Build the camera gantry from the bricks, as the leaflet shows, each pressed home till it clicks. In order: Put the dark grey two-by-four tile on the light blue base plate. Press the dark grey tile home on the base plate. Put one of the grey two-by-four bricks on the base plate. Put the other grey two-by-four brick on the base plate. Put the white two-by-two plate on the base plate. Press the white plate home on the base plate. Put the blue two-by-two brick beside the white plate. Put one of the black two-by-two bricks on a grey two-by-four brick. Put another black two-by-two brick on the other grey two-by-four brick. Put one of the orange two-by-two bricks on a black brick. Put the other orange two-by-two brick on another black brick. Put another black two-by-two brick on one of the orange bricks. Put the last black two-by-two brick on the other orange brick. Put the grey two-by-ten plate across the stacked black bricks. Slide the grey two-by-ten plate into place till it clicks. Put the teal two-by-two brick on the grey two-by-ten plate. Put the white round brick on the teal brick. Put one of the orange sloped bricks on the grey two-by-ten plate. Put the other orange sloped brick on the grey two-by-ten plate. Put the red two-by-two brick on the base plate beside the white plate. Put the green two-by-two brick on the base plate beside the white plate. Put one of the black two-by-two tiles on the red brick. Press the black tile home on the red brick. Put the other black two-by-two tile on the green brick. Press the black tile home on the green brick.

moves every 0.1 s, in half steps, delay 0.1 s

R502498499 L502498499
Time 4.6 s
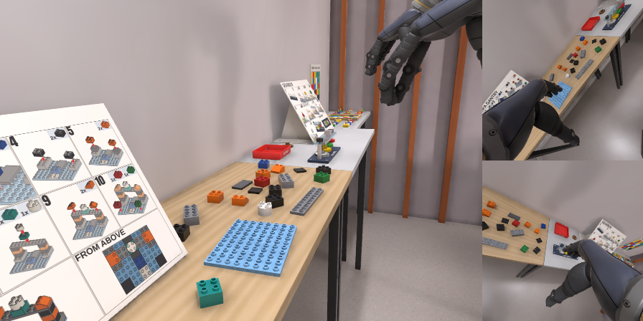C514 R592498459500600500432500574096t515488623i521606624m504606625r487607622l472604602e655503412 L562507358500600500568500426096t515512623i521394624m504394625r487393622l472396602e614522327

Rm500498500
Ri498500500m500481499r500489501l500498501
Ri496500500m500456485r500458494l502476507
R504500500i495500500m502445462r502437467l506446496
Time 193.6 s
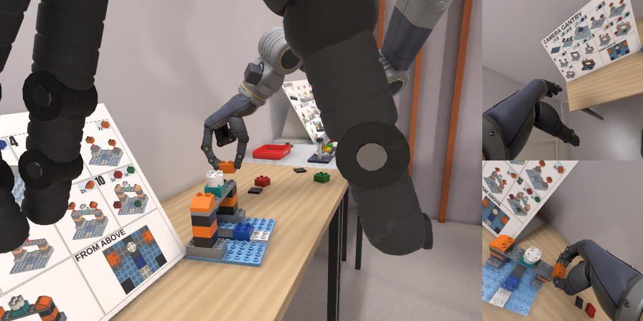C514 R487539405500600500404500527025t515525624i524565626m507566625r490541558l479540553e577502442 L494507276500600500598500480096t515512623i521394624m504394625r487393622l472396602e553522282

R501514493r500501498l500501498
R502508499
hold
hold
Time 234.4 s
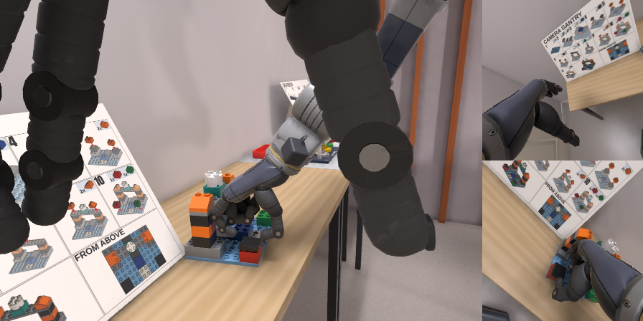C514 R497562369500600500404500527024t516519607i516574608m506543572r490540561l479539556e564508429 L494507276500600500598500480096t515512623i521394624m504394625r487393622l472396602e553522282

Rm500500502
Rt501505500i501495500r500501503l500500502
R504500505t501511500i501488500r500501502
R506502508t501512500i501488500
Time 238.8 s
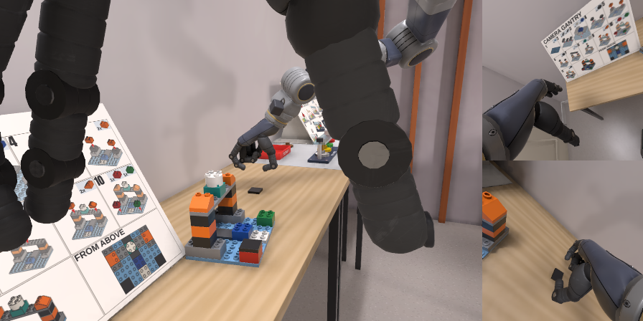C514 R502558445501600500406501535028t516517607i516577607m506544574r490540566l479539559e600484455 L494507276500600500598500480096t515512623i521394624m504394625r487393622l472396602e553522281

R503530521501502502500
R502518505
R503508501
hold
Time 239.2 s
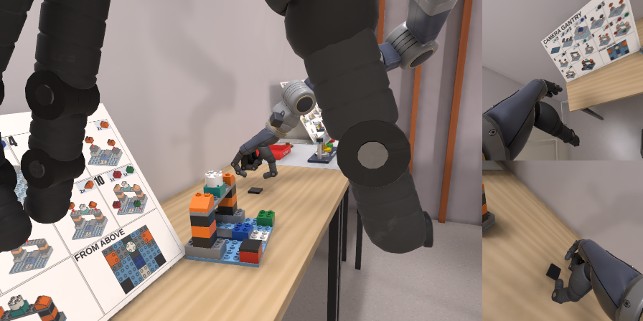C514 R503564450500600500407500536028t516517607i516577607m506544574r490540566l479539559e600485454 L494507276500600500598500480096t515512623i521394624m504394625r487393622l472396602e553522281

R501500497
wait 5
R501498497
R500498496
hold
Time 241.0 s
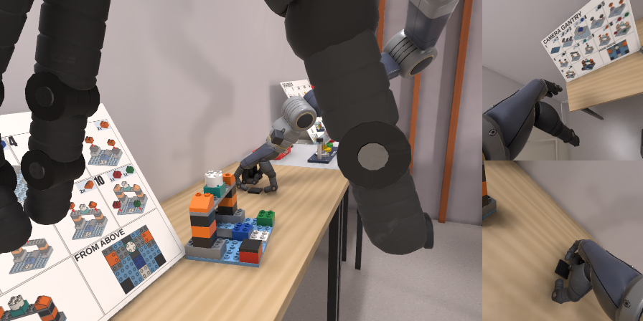C514 R503573449500600500406500535028t516517607i516576607m506544574r490540566l479539559e598489452 L494507276500600500598500480096t515512623i521394624m504394625r487393622l472396602e553522282

hold
hold
Rt501505500i501496501
Rt501506500
Ri501495501
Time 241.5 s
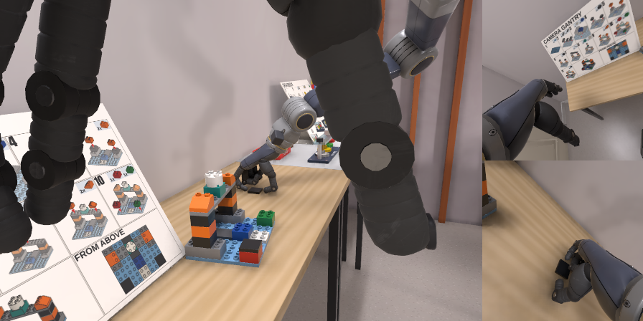C514 R503573449500600500406500535027t516517607i516576607m506544574r490540566l479539559e598490451 L494507276500600500598500480096t515512623i521394624m504394625r487393622l472396602e553522282

Ri500495501
R504502498
Ri500495501
Rt500496500i501495501
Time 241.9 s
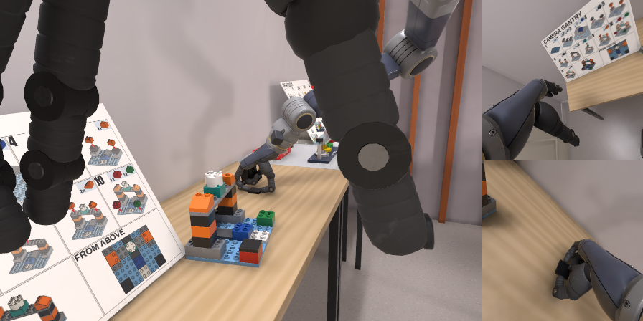C514 R502573449500600500406500535019t517523607i517570607m506544574r490540566l479539559e598490451 L494507276500600500598500480096t515512623i521394624m504394625r487393622l472396602e553522282

Ri500495500
Ri500495500
Ri500495500
hold
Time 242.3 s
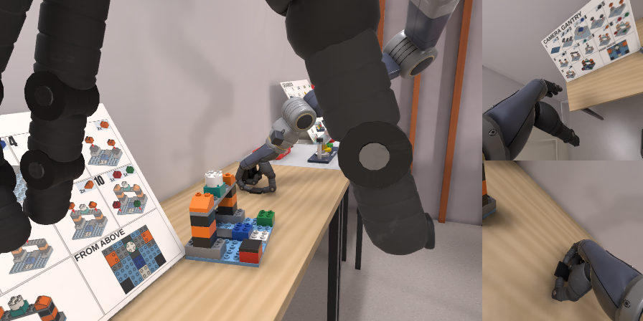C514 R502573449500600500406500535019t517520607i518565607m506544574r490540566l479539559e598490451 L494507276500600500598500480096t515512623i521394624m504394625r487393622l472396602e553522282

Rt500502500i500499500
Rt500506499i500498499m500500497r500501498l500500498
Rt500508498i501495497r500500497
R502498499m500500497l500500497
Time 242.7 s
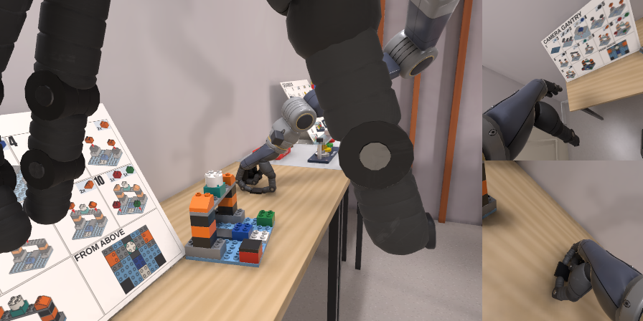C514 R503573449500600500406500535017t517522607i518564607m506544572r490540565l479539558e598490451 L494507276500600500598500480096t515512623i521394624m504394625r487393622l472396602e553522282

R502480499t500504498m500500497r500500497
R503456497m500500497r500500497l501501498
R516442482m500500497r500500497l501501498
R531440462500498500500e537480503
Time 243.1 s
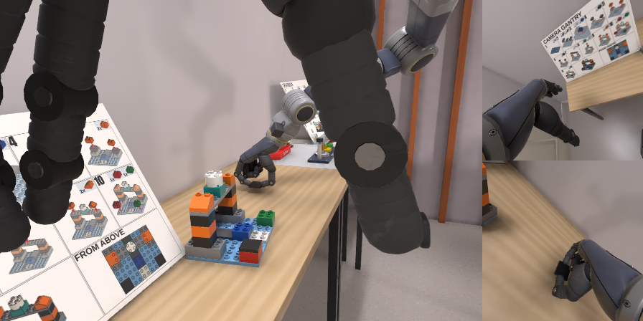C514 R503567449500600500406500535016t518523607i517566608m506544569r491540561l479540555e599488453 L494507276500600500598500480096t515512623i521394624m504394625r487393622l472396602e553522282

R547456444500496500500t499503498m500500497r500500497l500500498e547490492
R555478431500496500500e550506480
R550490420500496500500m500500497r499501498l500500498e536506482
R538494415500494500500e509494500
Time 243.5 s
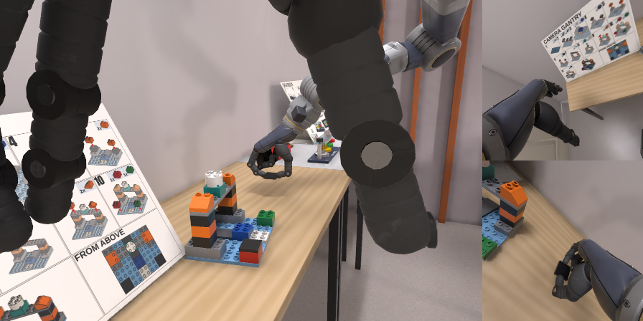C514 R513559436500600500406500533016t518523607i517565608m506544565r491540558l479540553e610486450 L494507276500600500598500480096t515512623i521394624m504394625r487393622l472396602e553522282

R517494411499494498500e483502506
R494494408499494498500m500501498r500501499l500501499e464530494
R473496411e451550483
R460498417500496500500e441558476
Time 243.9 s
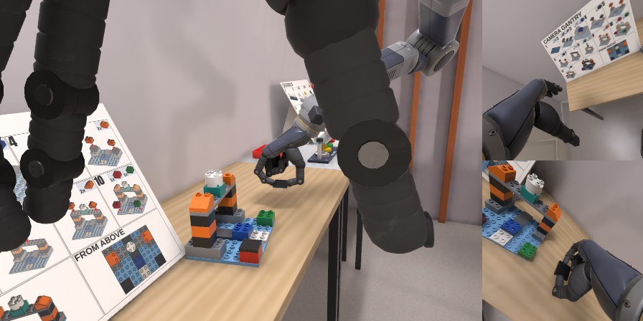C514 R514558414500600500404500529017t518523607i517565608m506545563r490541557l478541552e605492448 L494507276500600500598500480096t515512623i521394624m504394625r487393622l472396602e553522282

R461506428500494500500r500501499l500501499
R466514441
R478520462500498500500
R492522482t498503498r499501499
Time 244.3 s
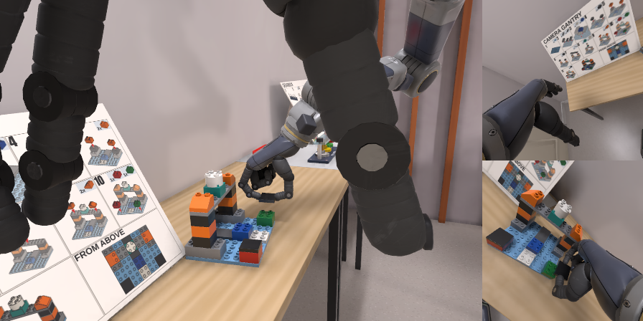C514 R507560402501600500403501526017t518523607i517565608m506545562r490542556l478542551e596500443 L494507276500600500598500480096t515512623i521394624m504394625r487393622l472396602e553522282

R498516496
R502508499
hold
hold
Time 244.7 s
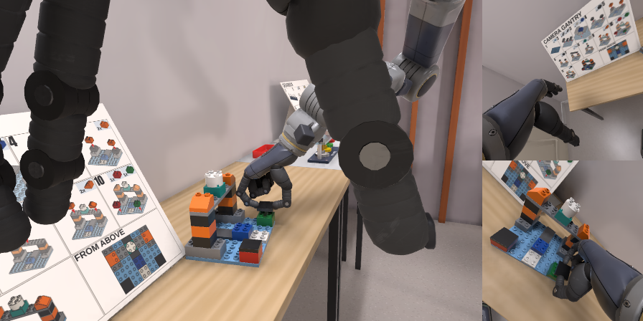C514 R506563400500600500403500526017t517523607i517566608m506545562r489543556l478542551e594503441 L494507276500600500598500480096t515512623i521394624m504394625r487393622l472396602e553522282

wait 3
R500500496
R499500492500502500500
R499502494
R501506497
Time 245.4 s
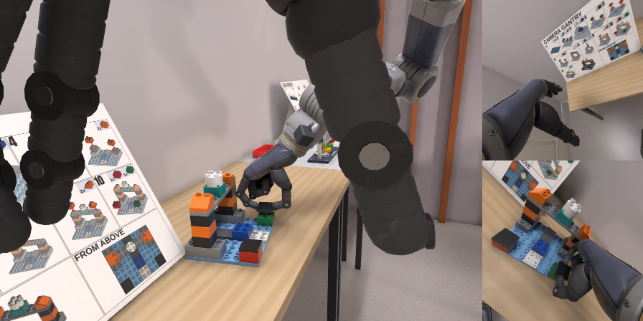C514 R506563400500600500404500526017t517523607i517566608m506545562r489543556l478542551e594503440 L494507276500600500598500480096t515512623i521394624m504394625r487393622l472396602e553522282

R499508498
R500506500
R503504503
R506502504
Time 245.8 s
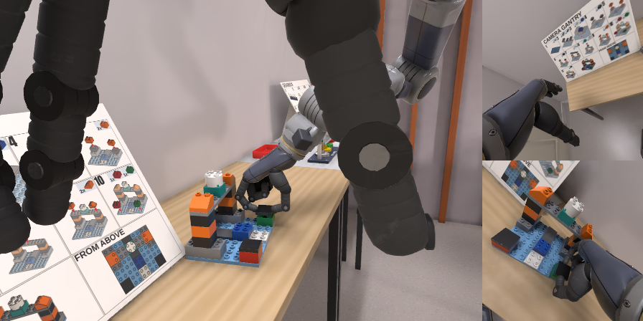C514 R505565400501600500404501526017t517523607i517566608m506545562r489543556l478542551e594504440 L494507276500600500598500480096t515512623i521394624m504394625r487393622l472396602e553522282

R506500499
R506500493
R501500493
R496500495
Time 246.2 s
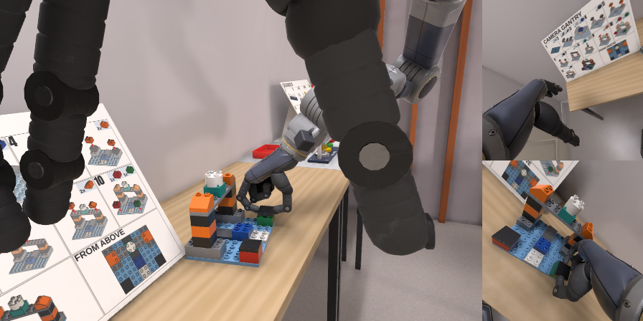C514 R506565399501600500404501526017t517523607i517566608m506545562r489543556l478542551e594504440 L494507276500600500598500480096t515512623i521394624m504394625r487393622l472396602e553522282

R496500500
R498500505
hold
R505502502
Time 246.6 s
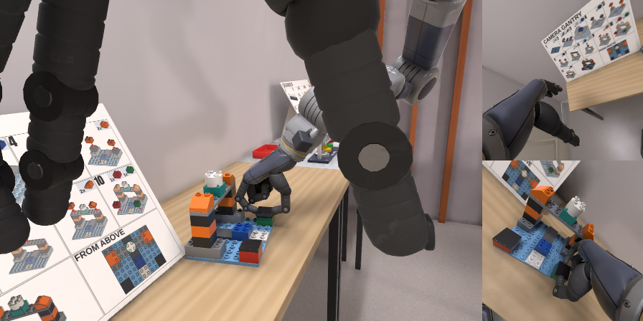C514 R505566399501600500404501527017t517523607i517566608m506545562r489543556l478542551e594504439 L494507276500600500598500480096t515512623i521394624m504394625r487393622l472396602e553522282

R506502499
R504504498
hold
hold
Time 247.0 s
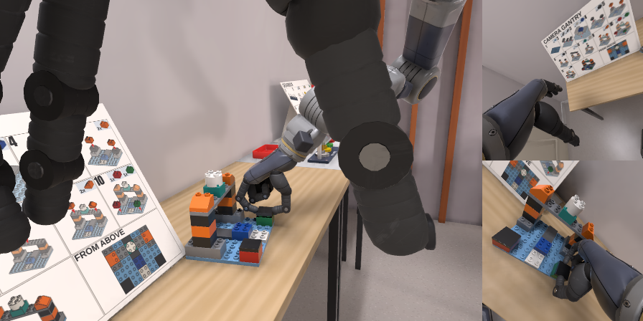C514 R505566400500600500404500527017t516524607i517566608m506545562r489543556l478542551e594504440 L494507276500600500598500480096t515512623i521394624m504394625r487393622l472396602e553522282

R502498499t500502499i501494498
R502494499t500501499i500498499
R502494499t500499500i500501500
R504494498t500498500i500502500
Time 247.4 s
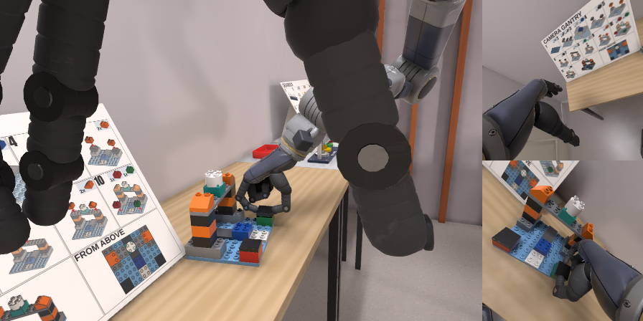C514 R505565400501600500404501526017t517524607i517566608m506545562r489543556l478542551e594504440 L494507276500600500598500480096t515512623i521394624m504394625r487393622l472396602e553522282

R504488498t499496500i499504500
R502484499t499495500i499505500
R502486499t499498500i499506500m500499505r500500503l501498503
R502490499t501500500m500499506r500499503l501497504
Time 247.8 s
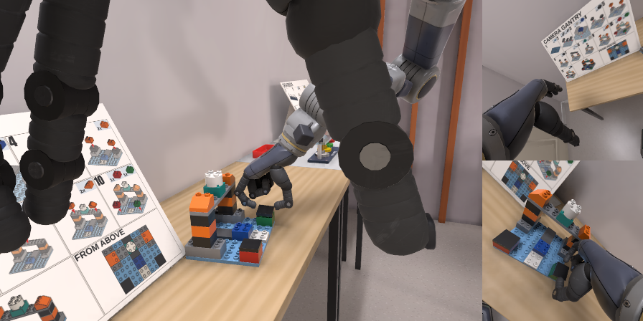C514 R506563399501600500404501527024t516519607i517571608m506545563r489543556l478542551e594504440 L494507276500600500598500480096t515512623i521394624m504394625r487393622l472396602e553522282

R500494500t501501500m500501507r500498507l500499504
Rm500500506r500499503l500499502
R502498499m500499505r500500502l501498503
Rm500499504r500500502l501498503
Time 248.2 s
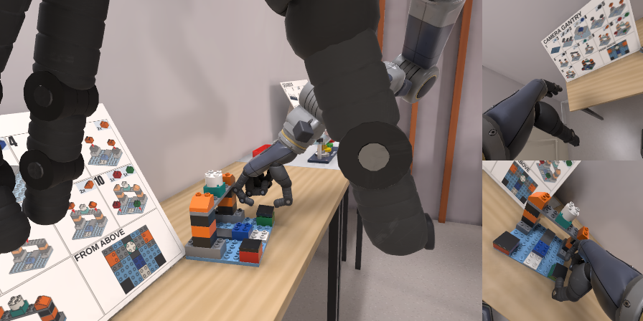C514 R505562399501600500404501526024t517520607i516574608m506544571r490541562l478540555e594503440 L494507276500600500598500480096t515512623i521394624m504394625r487393622l472396602e553522282

R503500501t500505500i500496500r500499505l501500504
R505502506501500502500t501513500i502488500
R507504510i502488500r500500502
R506502508i501495500
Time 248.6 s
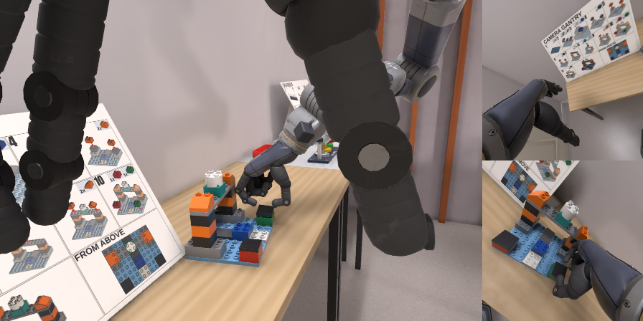C514 R506562400500600500404500527012t517527607i517566608m506543574r490540566l479539560e594503441 L494507276500600500598500480096t515512623i521394624m504394625r487393622l472396602e553522282

R503502503t500504500i500496500
R502502499t499493499i500498499
R501504497t500495500i500498500
R501506497t500501500i500499500
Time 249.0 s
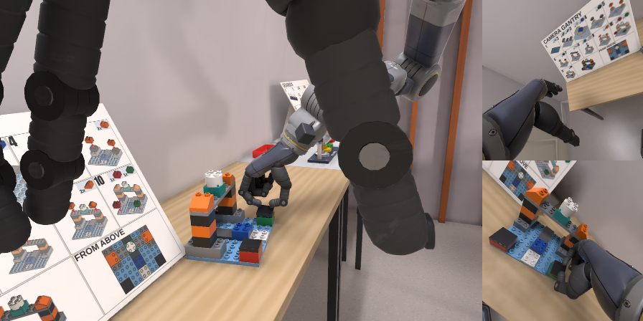C514 R506563401500600500404500526009t517528607i518561608m507543574r490540566l479539560e595503441 L494507276500600500598500480096t515512623i521394624m504394625r487393622l472396602e553522282

R502510499t501503500
R502514499t500505499
R500516500t500502499i500497499m500500499l500500499
R502520499t501504498i501495498m500500497r500500497l500500498
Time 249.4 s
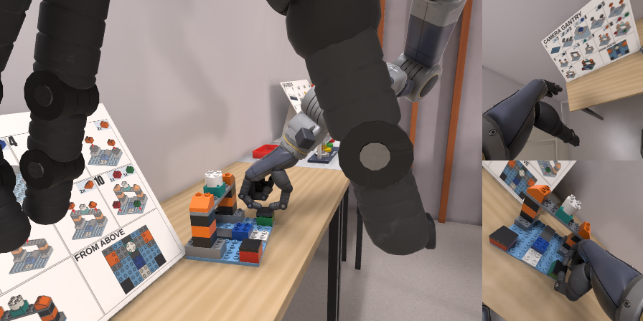C514 R506565401499600500404499526004t517532606i518560607m507543574r490540566l479539560e595503441 L494507276500600500598500480096t515512623i521394624m504394625r487393622l472396602e553522282

R503522501t501505498i501494498l501500497
R504520500m500500497r500500497
Rt500501501i500498501m500500497r500500497l501501497
Ri500500502m500500497
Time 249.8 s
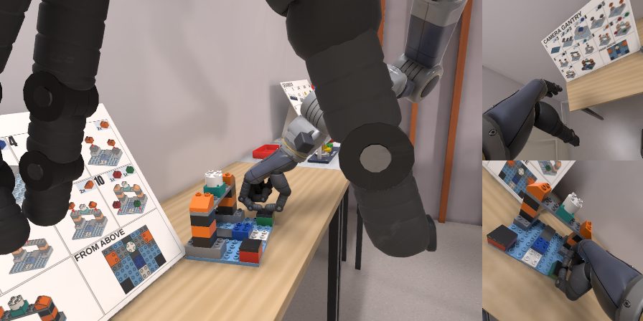C514 R505566401498600500404498527000t518538603i519556604m507543570r490540563l479539557e595503440 L494507276500600500598500480096t515512623i521394624m504394625r487393622l472396602e553522282

Rt500498502m500500497r500500497l500500498
Rt500497502i500502503m500500497r500501497l500500498
Ri499502503m500501498r500501498l500501498
R508512499t499496503i499503503l500501499
R508492499t499493505i498507505m500500502r500500502l500500501
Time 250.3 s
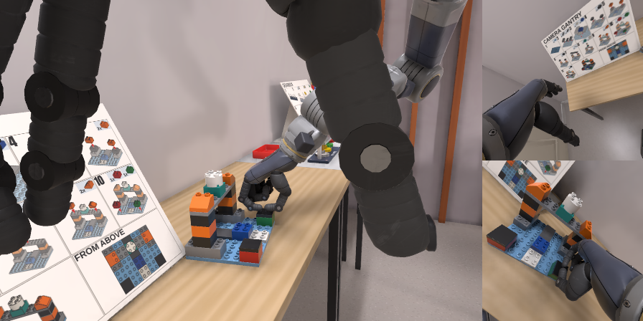C514 R505566401498600500404498527000t518538603i519556604m507544566r490541559l479540553e595503440 L494507276500600500598500480096t515512623i521394624m504394625r487393622l472396602e553522282

R506468499t498483507i497516506m500501504r500500504l500500503
R502448499t498480504i497520504m500499507l500499503
R505442498t498484502i498516502m499500506r500500502
R516432493t499491500m499499504r500500502l500500502
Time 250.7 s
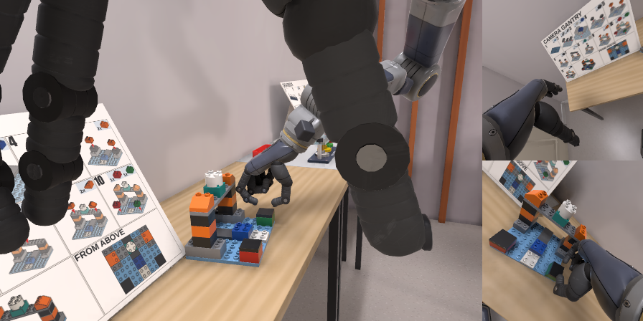C514 R506560401500600500404500527020t516522609i516572610m507544570r490541562l478540556e595502442 L494507276500600500598500480096t515512623i521394624m504394625r487393622l472396602e553522282

R529420487r500500502l500500502
R547420477r500500502
R561428470r500500502
R565440468l501500501
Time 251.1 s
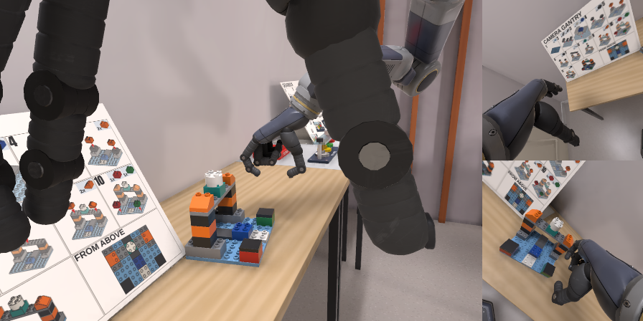C514 R512544398499600500404499526033t515514609i515580611m506543574r490541564l478540558e597499444 L494507276500600500598500480096t515512623i521394624m504394625r487393622l472396602e553522282

R560450468
R547464477e492488512
R530478484l500499501e479480521
R516492491e482486515
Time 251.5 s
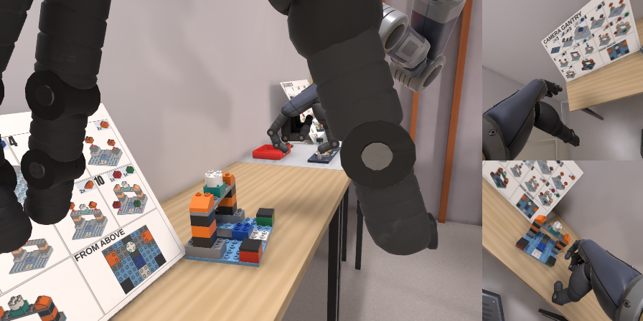C514 R525532392499600500404499527033t515513609i515580611m506543574r490541566l479540559e599497446 L494507276500600500598500480096t515512623i521394624m504394625r487393622l472396602e553522282

hold
hold
hold
R502498499
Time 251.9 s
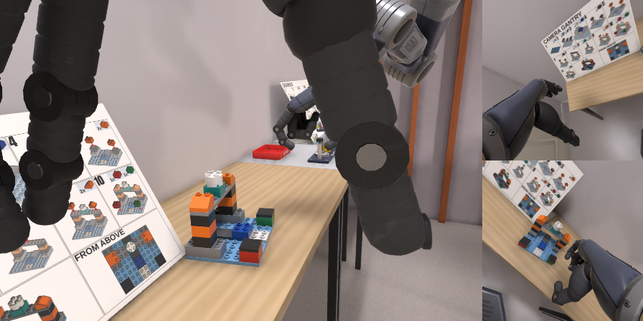C514 R526531391500600500404500526033t515513609i515580611m506543574r490541566l478539560e596495448 L494507276500600500598500480096t515512623i521394624m504394625r487393622l472396602e553522282

hold
hold
hold
hold
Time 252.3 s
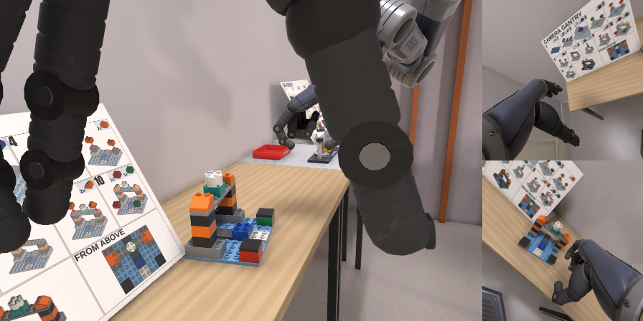C514 R526531391500600500404500526033t515513609i515580611m506543574r490541566l478539560e596495448 L494507276500600500598500480096t515512623i521394624m504394625r487393622l472396602e553522282

hold
hold
hold
hold
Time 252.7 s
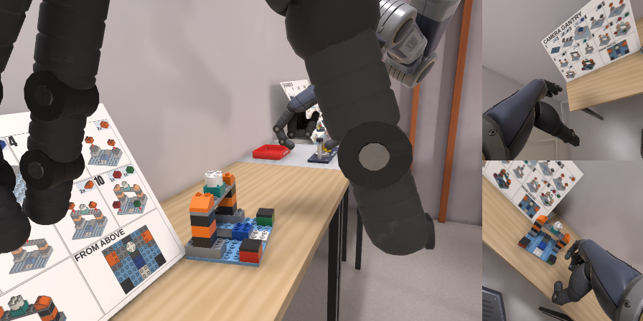C514 R526531391500600500404500526033t515513609i515580611m506543574r490541566l478539560e596495448 L494507276500600500598500480096t515512623i521394624m504394625r487393622l472396602e553522282

done
